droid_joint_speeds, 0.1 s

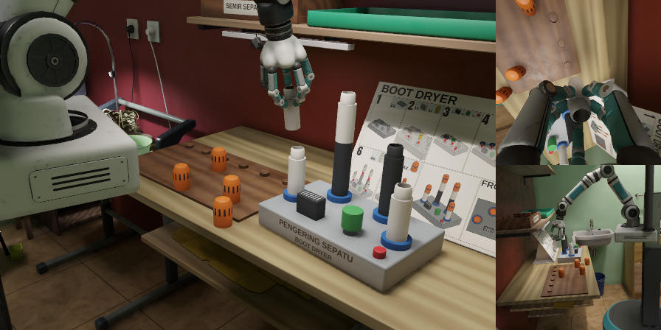R joints -18 23 106 -2 35 72, 616 178 1002, 27 7 -96, 60 -79 12, 31, tips 0 -22 146, 22 -7 146, 14 20 146, -15 20 146, -22 -8 146. Torso joints 693. Base. Camera -1 -692 1254, 47 80 -37, 87 -50 1

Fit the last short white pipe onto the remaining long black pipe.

[0.39, -0.22, 0.02, 0.15, 0.12, -0.38, 0.90, 0.000, 0.000, 0.000, 0.000, 0.000, 0.000, 0.000, 0.000, 0.000, 0.000, 0.000, 0.000, 0.000, 0.000, 0.000, 0.000, 0.000, 0.000, 0.00]
